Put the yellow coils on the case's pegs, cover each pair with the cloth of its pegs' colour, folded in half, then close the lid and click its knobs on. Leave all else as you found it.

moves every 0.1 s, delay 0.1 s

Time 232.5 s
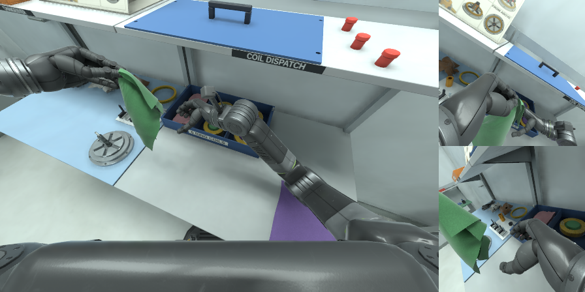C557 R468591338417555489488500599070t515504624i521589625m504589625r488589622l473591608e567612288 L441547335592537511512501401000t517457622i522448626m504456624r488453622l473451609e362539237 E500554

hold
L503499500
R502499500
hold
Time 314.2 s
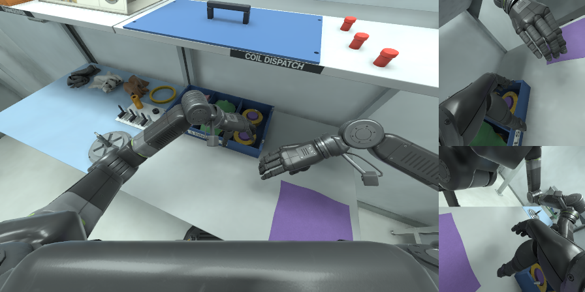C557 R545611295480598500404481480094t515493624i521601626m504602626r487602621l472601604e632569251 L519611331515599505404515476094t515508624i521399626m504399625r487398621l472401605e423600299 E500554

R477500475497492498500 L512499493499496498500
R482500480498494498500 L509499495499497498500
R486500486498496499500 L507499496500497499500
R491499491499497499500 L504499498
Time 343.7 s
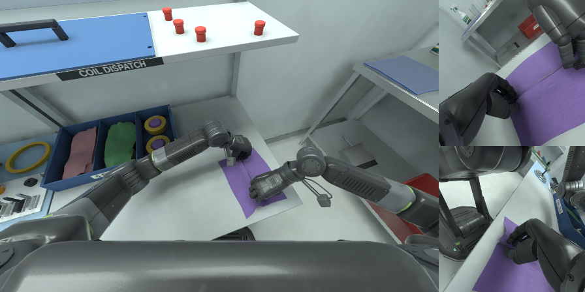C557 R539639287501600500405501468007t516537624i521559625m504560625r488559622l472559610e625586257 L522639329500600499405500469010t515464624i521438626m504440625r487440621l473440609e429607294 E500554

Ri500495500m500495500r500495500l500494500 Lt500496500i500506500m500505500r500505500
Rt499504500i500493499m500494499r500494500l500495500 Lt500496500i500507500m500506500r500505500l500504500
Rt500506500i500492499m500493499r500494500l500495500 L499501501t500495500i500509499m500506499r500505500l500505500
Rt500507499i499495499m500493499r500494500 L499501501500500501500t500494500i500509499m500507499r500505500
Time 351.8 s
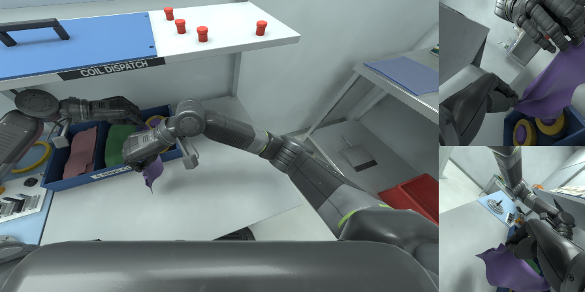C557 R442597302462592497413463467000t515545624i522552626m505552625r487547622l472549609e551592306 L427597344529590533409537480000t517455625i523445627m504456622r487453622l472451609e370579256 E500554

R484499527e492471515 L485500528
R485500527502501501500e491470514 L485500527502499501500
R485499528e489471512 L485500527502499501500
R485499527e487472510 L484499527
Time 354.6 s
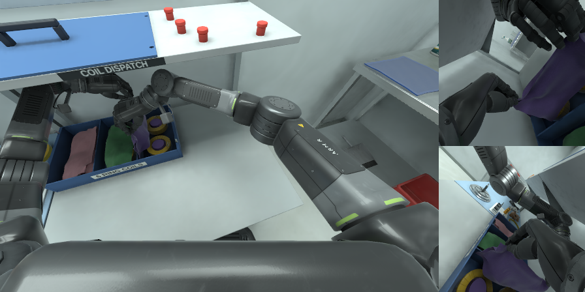C557 R424598333461592500414463466000t515545624i522552626m505552625r487547622l472549609e534565313 L410598376527588539409536482000t517455625i523444627m504456622r487453622l472451609e383580282 E500554

hold
R503498498
hold
hold
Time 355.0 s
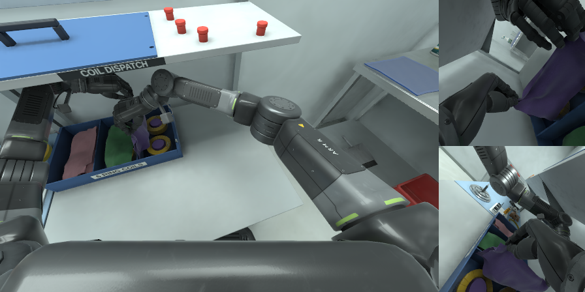C557 R424598333461592500414463466000t515545624i522552626m505552625r487547622l472549609e534565313 L410598376527588539409536482000t517455625i523444627m504456622r487453622l472451609e383580282 E500554

hold
hold
hold
hold
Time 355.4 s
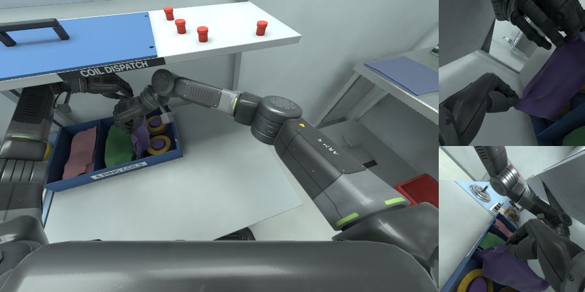C557 R424598333461592500414463466000t515545624i522552626m505552625r487547622l472549609e534565313 L410598376527588539409536482000t517455625i523444627m504456622r487453622l472451609e383580282 E500554

hold
hold
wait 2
R499501498 L499500498500500502500
R497503497500500501500e496499499 L496502497499499503500
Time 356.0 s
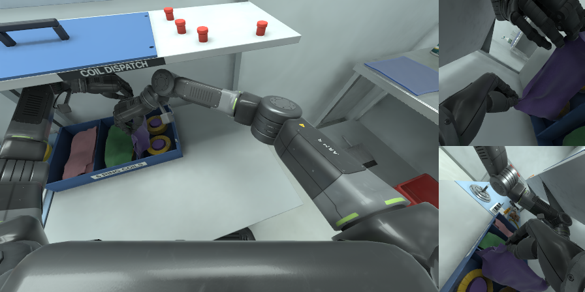C557 R424598333461592500414463466000t515545624i522552626m505552625r487547622l472549609e534565313 L410598376527588539409536482000t517455625i523444627m504456622r487453622l472451609e383580282 E500554

R495507496e494500498 L492505496498499504500
R494509496500500501500e493502497 L491507496497498504500
R496511497500500501500e494506496 L492509496497498506500
R501513499500500501500e498509497 L495511497496497508500
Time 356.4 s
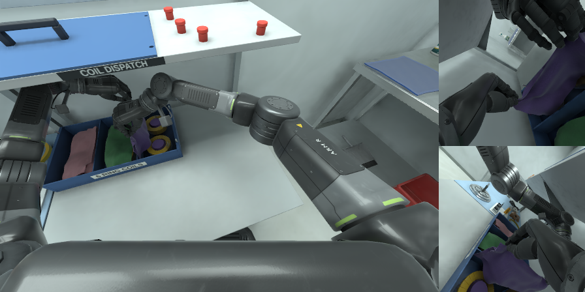C557 R422601332460592500414462466000t515545624i522552626m505552625r487547622l472549609e532566312 L406601375522590537407531479000t517455625i523444627m504456622r487453622l472451609e382579281 E500554

R506512500e502509498 L501511499496497510500
R509511501e504509499 L506511501496496511500
R510509502e506507500 L511511502496497510500
R511510503e506507500 L513511503496497510500
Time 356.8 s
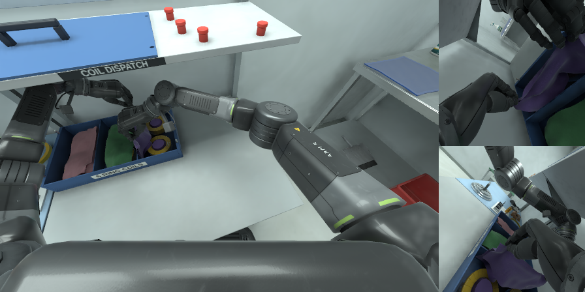C557 R424606333459591500414462466000t515545624i522552626m505552625r487547622l472549609e534569312 L406606375508594532405517474000t517455625i523445627m504456622r487453622l472451609e382579281 E500554

R511509503 L514509504496497509500
R512508503499500499500 L515507504496497509500
R513508502 L516508504496498508500
R513507502 L516507504497498508500
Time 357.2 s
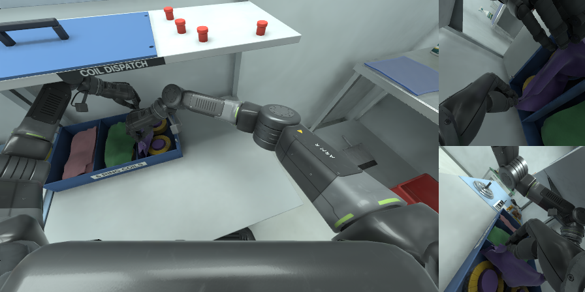C557 R428610334460592499414462466000t515545624i522552626m505552625r487547622l472549609e537571312 L410610376495596526405503469000t517455625i523445627m504456622r487453622l472451609e384579285 E500554

R513507503500500499500 L516507505497498507500
R512507503 L516507504497498507500
R512507503499501499500 L516507504496498507500
R513508503499501499500 L516506504496498508500
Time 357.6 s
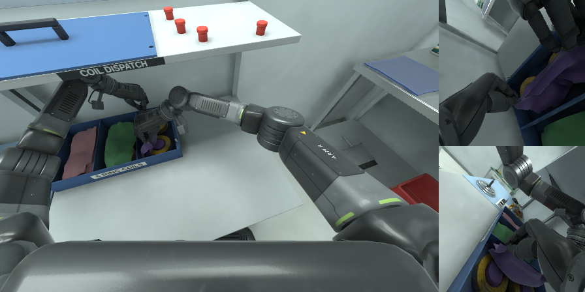C557 R432614335461592499413463466000t515545624i522552626m505552625r487547622l472549609e540573312 L416614378485596522406493467000t517455625i523445627m504456622r487453622l472451609e388579289 E500554

R513507503 L516507505496498508500
R512507502500500499500 L516506505496498507500
R512507503499500499500 L516508504496498507500
R512508503 L516507504496498507500
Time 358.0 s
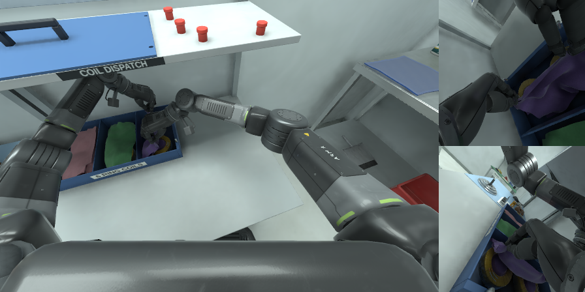C557 R437617337463593498413464467000t515545624i522552626m505552625r487547622l472549609e543575312 L421617380475596515408481465000t517455625i523445627m504456622r487453622l472451609e393578294 E500554

R512508503 L515509504497498507500
R512508502499500500500 L514508504497498506500
R511507502 L513507503498499505500
R509506502 L510505502498499504500
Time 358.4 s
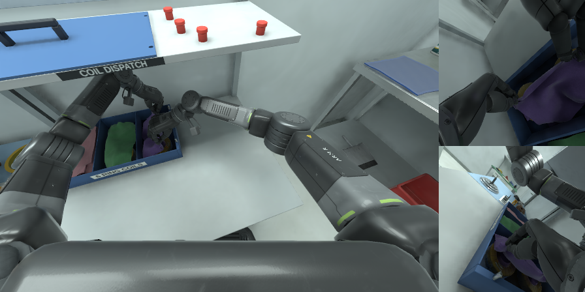C557 R441621338463593497412464468000t515545624i522552626m505552625r487547622l472549609e546578312 L426621381466593510411472464000t517455625i523445627m504456622r487453622l472451609e399579299 E500554

L506502501
hold
hold
hold
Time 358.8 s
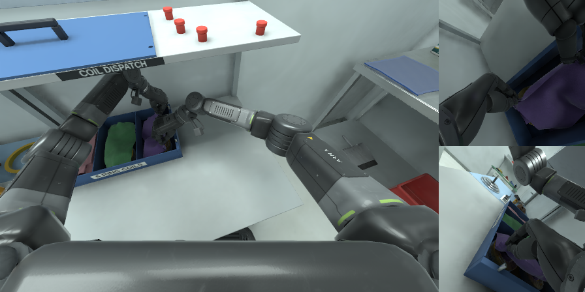C557 R442622339463593497412464468000t515545624i522552626m505552625r487547622l472549609e546578312 L428622382463593509412469464000t517455625i523445627m504456622r487453622l472451609e400578300 E500554

Rt508544468i496471484m500486492r500501500l500501500 Lt506453466i495534482m501507495r500498500l500498500
Rt504523486i498487493m499497496r500509501l499507501 Lt502475486i497517492m500496500r499491501l499493501
R501499499500500500500t501494499i499508500m499510500r499518502l499515501 Lt499506498i498495499m500484502r500486501l499483501
Rt501482501i499514499m500514500r500514500l500514500 Lt498518500i499489498m500484502r500484500l500482500
